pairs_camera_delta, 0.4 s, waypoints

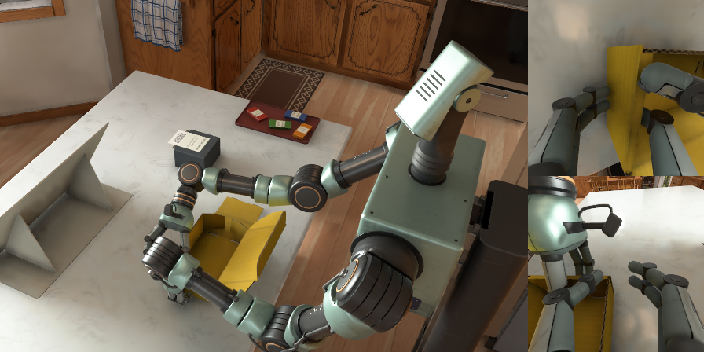R -259 215 1332, -29 90 -31, -95 -23 21, 35, tips 0 -27 146, 12 25 146, -12 25 146. L -194 284 1349, 11 46 88, 38 -84 39, 7, tips 0 9 145, 12 -16 146, -12 -15 146. Base. Camera 2073, 4 -74 -67

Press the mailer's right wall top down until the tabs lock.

R: position x=+1 y=+4 z=+7 rotation rx=+0.4 ry=-0.5 rz=+0.3 grip=+2 thumb thumb_x=+0 thumb_y=-2 thumb_z=+0 index index_x=+0 index_y=+0 index_z=+0 middle middle_x=+0 middle_y=+1 middle_z=+0 | L: position x=-1 y=+0 z=+1 rotation rx=+0.1 ry=+0.0 rz=+0.0 grip=-7 thumb thumb_x=+0 thumb_y=-8 thumb_z=-3 index index_x=+0 index_y=+7 index_z=-2 middle middle_x=+0 middle_y=+6 middle_z=-1 | base forward=+0 left=+0 turn_left=+0.0
